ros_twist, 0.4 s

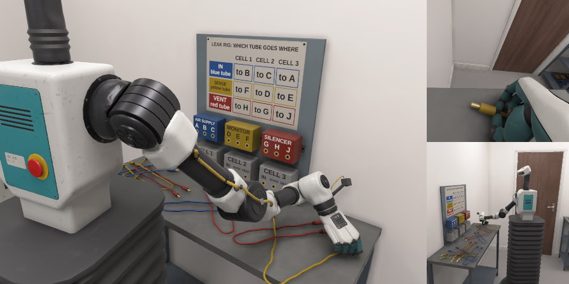R 443 -571 -4, 20 -19 -96, -69 -72 0, 0, tips 17 35 106, 20 53 108, 7 45 63, -10 43 56, -22 42 51. Base. Camera -428 -508 636, 86 38 -36, 41 -91 1

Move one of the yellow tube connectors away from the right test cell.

twist: {linear: {x: 0.000, y: 0.000, z: 0.000}, angular: {x: 0.00, y: 0.00, z: 0.00}}
gripper: {position: 0.017}
thumb: {thumb_x: -0.002, thumb_y: -0.040, thumb_z: 0.009}
index: {index_x: -0.008, index_y: 0.064, index_z: 0.009}
middle: {middle_x: 0.000, middle_y: -0.004, middle_z: 0.017}
ring: {ring_x: 0.001, ring_y: -0.006, ring_z: 0.025}
little: {little_x: 0.002, little_y: -0.006, little_z: 0.013}
cmd_vel: {linear: {x: 0.000, y: 0.000}, angular: {z: 0.000}}
